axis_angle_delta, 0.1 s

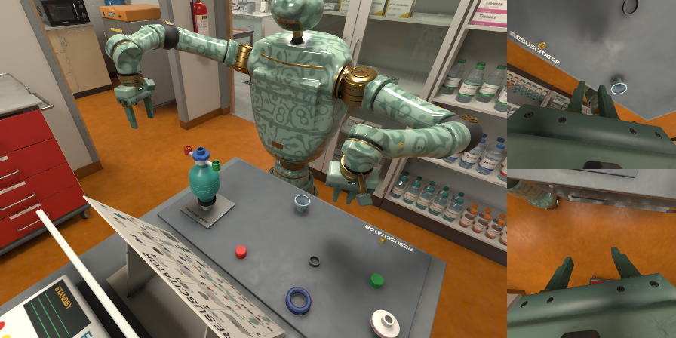R 557 -281 237, 0 0 -100, 95 33 0, 70. L 385 366 153, -24 -11 -96, 42 -91 0, 24. Base. Camera 925 489 625, -62 -49 -61, -63 77 2

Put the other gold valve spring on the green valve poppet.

right position: 0.0 0.0 0.0
left position: -2.2 5.0 -1.7; rotation: -0.19 0.70 -0.69 2.2
base: 0.0 0.0 0.0
